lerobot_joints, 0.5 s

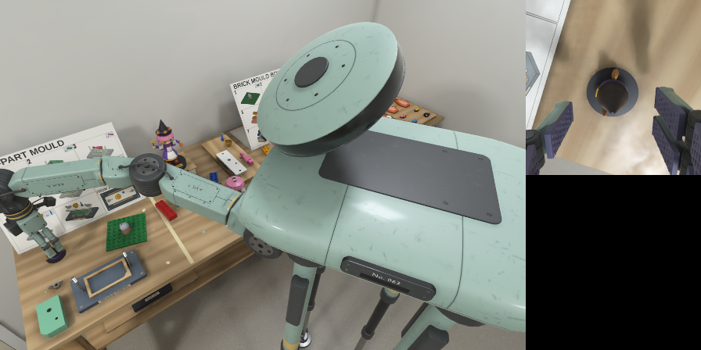R joints 4 103 -99 44 -74 93 138, 877 216 63, 0 1 -100, -99 14 0, 68. Torso joints 610. Base. Camera 49 451 840, 30 -68 -67, -92 -40 -1
{"j1.pos": 4.0, "j2.pos": 102.8, "j3.pos": -99.3, "j4.pos": 44.5, "j5.pos": -74.1, "j6.pos": 92.6, "j7.pos": 137.6, "grip.pos": 57, "t1.pos": 610.0, "forward.pos": 0.0, "left.pos": 0.0, "turn_left.pos": 0.0}

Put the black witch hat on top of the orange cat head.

{"j1.pos": 4.8, "j2.pos": 99.9, "j3.pos": -100.5, "j4.pos": 46.7, "j5.pos": -75.4, "j6.pos": 89.2, "j7.pos": 138.7, "grip.pos": 40, "t1.pos": 610.1, "forward.pos": 0.0, "left.pos": -0.2, "turn_left.pos": 0.0}
